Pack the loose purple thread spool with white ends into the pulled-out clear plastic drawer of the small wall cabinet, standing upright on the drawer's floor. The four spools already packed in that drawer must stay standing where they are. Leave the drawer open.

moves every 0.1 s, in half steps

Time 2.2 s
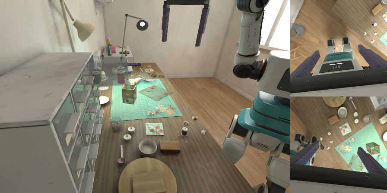C530 R535524396500600500419500558128e603484413 L636518347500600500419500558128e704482348

hold
R504516499497498501500
R509542497495496503500e540488485
R518568495491494503500e558488470
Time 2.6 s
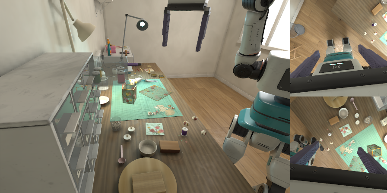C530 R536531396498600497417500556128e607483412 L636518347500600500419500558128e704482348

R523588494487490507489e566492464
R525596495485490508500e561498458
R527596494486490506476e550506453
R529598494487490507500e538512451
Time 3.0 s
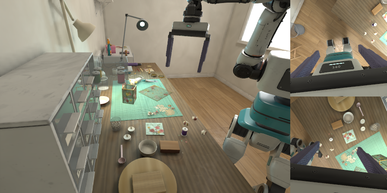C530 R542552394494599486413502549113e620482403 L636518347500600500419500558128e704482348

R529598494487490507467e528516450
R529598494486490506500e519512466
R529598494486490506487e508504488
R529598494487490507500e499502496
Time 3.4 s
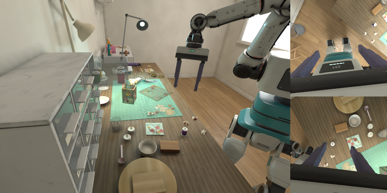C530 R548572393491597476410502543078e624485396 L636518347500600500419500558128e704482348

R529598494487490507487e486506491
R527598494487490507500e471510487
R523598493486490506495e454510492
R521598494486490506500e436518491
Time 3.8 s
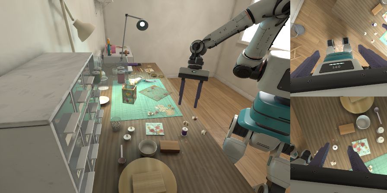C530 R554597391488592463406502535060e618486394 L636518347500600500419500558128e704482348

R518598495487490507500e420522500
R514592496487490507500
R509582497487492507500
R505564497492494506500
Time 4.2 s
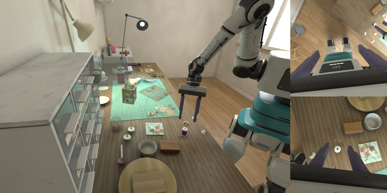C530 R557617390487588454404501529060e598491399 L636518347500600500419500558128e704482348

R501546498494496505500
R501526498
R500510500498498499500
R500500500500498500500
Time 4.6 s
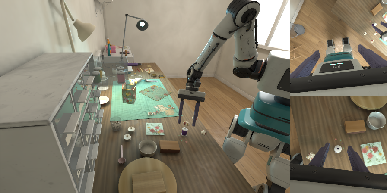C530 R557622390487587452404500527060e589495401 L636518347500600500419500558128e704482348

hold
hold
hold
R500516500500500500490
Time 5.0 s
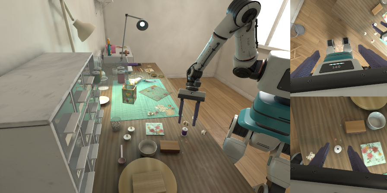C530 R557621390487587452404500527060e590495401 L636518347500600500419500558128e704482348

R499534497
R499540497
R500534500
R499524502
